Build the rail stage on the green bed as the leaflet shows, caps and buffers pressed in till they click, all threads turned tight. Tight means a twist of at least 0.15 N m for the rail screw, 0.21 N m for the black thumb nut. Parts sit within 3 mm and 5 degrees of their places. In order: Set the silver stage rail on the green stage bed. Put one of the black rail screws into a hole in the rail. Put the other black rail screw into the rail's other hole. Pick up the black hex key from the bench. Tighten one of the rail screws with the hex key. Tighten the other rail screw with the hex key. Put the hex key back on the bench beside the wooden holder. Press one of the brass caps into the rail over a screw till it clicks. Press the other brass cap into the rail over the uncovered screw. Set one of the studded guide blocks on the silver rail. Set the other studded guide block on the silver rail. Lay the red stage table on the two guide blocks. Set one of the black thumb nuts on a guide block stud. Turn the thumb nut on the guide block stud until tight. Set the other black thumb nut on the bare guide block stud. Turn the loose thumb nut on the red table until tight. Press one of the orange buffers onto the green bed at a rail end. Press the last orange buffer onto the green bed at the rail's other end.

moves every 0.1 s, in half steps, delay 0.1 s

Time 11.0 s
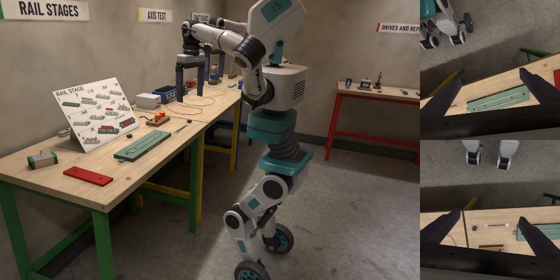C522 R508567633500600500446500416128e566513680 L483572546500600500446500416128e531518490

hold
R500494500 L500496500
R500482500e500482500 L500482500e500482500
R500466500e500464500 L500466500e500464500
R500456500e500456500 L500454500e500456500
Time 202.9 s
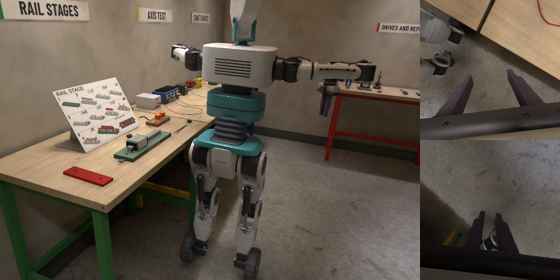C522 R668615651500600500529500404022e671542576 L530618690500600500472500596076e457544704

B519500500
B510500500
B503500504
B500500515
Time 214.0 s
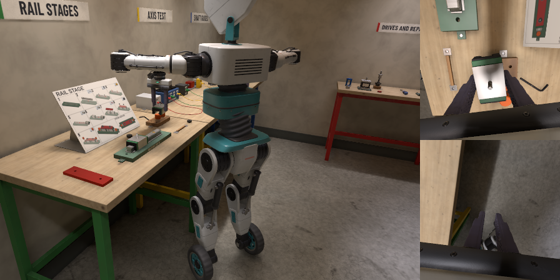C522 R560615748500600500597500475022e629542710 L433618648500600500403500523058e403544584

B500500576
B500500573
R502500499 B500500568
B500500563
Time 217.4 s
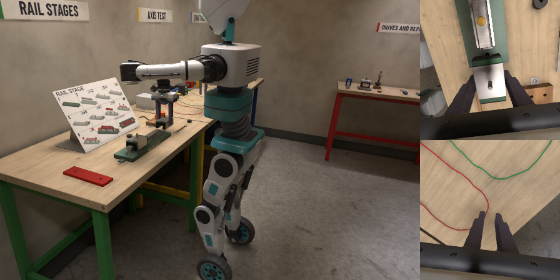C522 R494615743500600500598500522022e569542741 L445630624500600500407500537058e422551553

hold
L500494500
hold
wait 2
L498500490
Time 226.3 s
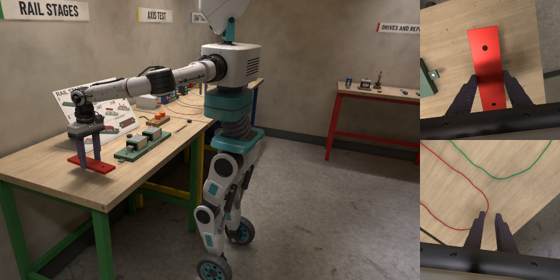C522 R494615743500600500598500522022e569542741 L391630506500600500450499413056e461545489

L544470590502556499500
L545474592502552499500
L545474592499548498500
L545474592501548497500
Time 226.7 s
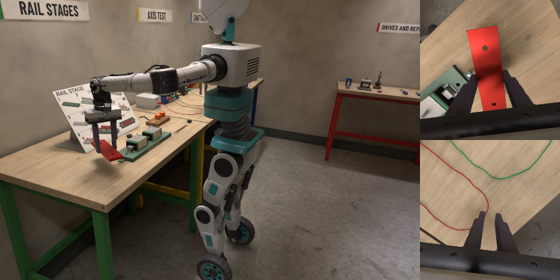C522 R494615743500600500598500522022e569542741 L401624526499600499420499440056e465544487

L543474592502550499500
L545474592502550499500
L545474592502550499500
L543474592502550499500
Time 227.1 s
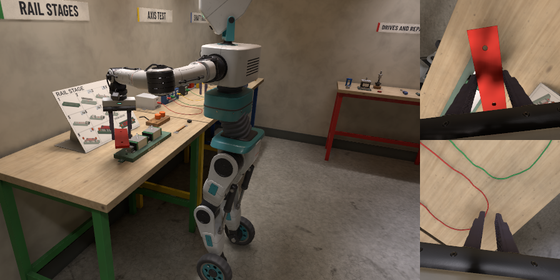C522 R494615743500600500598500522022e569542741 L411618546500600500403500475056e461544489

L543474592499548498500
L545474592500550500500e446500536
L544476590502558499500e444496541
L543482586502558499500e444496548
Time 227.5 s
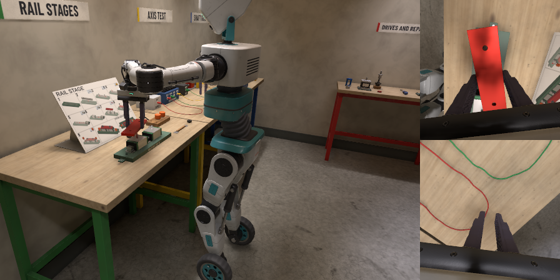C522 R494615743500600500598500522022e569542741 L421613566499600500401499515056e451545496

L532502567502536499500
L520520542500512500500
L510526518
L504520505
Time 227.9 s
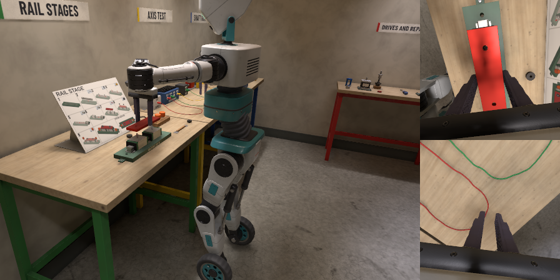C522 R494615743500600500598500522022e569542741 L427615579500600499407500537056e441545505

L500510500
hold
hold
hold
L500506500
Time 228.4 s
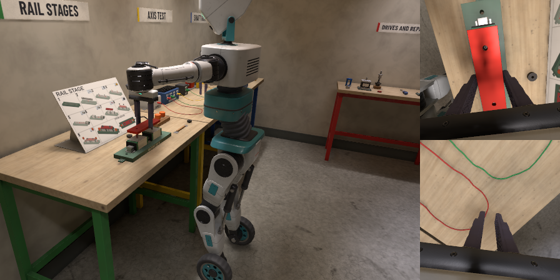C522 R494615743500600500598500522022e569542741 L427617579500600500407500536056e441546505

L500514500
L500514500
L500512500
hold
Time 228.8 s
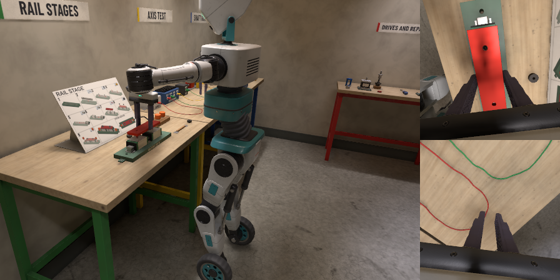C522 R494615743500600500598500522022e569542741 L427620579500600500407500536056e441547505

hold
hold
L500508500
L500518500
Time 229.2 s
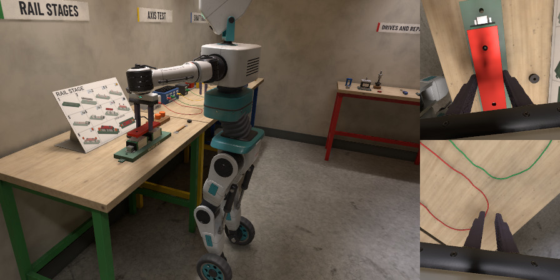C522 R494615743500600500598500522022e569542741 L427621579500600500407500536056e441547505

L500522500
L500520500500502500514
L502512499
hold
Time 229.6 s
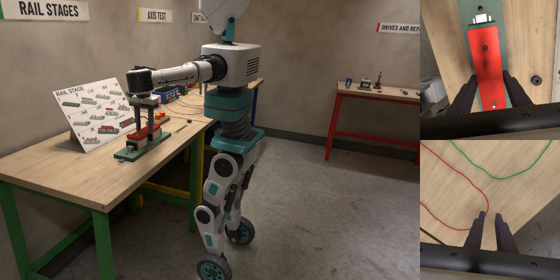C522 R494615743500600500598500522022e569542741 L427626579500600500407500537056e441549506

L500500500
hold
hold
L500496500
